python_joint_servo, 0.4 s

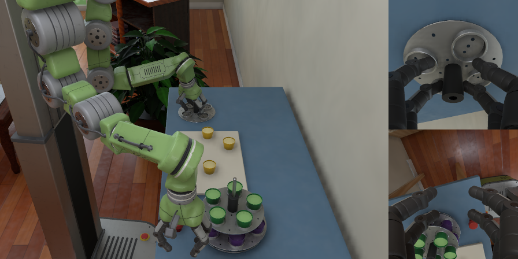R joints 40 -7 80 34 129 136 -84, 428 -491 202, 0 0 -100, -99 12 0, 42, tips 19 -29 146, 18 29 147, -18 29 146, -18 -29 146. L joints 18 -15 -1 117 133 105 102, 356 349 33, 15 31 -94, -90 44 0, 50, tips 18 33 146, 18 -33 147, -18 -19 145, -18 19 145. Torso joints 817. Base. Camera 518 -1054 919, -9 81 -58, 99 12 0
right.servo_j([0.703, -0.126, 1.391, 0.601, 2.255, 2.371, -1.467])
right.gripper.move(0.042)
right.move_thumb(0.019, -0.029, 0.146)
right.move_index(0.018, 0.029, 0.147)
right.move_middle(-0.018, 0.029, 0.146)
right.move_ring(-0.018, -0.029, 0.146)
left.servo_j([0.309, -0.269, -0.013, 2.035, 2.318, 1.828, 1.781])
left.gripper.move(0.050)
left.move_thumb(0.018, 0.033, 0.146)
left.move_index(0.018, -0.033, 0.147)
left.move_middle(-0.018, -0.019, 0.145)
left.move_ring(-0.018, 0.019, 0.145)
torso.move(0.817)
base.move(0.000, 0.000, 0.000)

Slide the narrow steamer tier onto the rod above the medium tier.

right.servo_j([0.704, -0.127, 1.392, 0.601, 2.256, 2.371, -1.468])
right.move_thumb(0.019, -0.028, 0.146)
right.move_index(0.018, 0.030, 0.147)
right.move_ring(-0.018, -0.028, 0.146)
left.servo_j([0.300, -0.297, 0.026, 2.099, 2.288, 1.909, 1.694])
left.move_thumb(0.019, 0.033, 0.147)
left.move_middle(-0.018, 0.004, 0.134)
left.move_ring(-0.018, -0.004, 0.134)
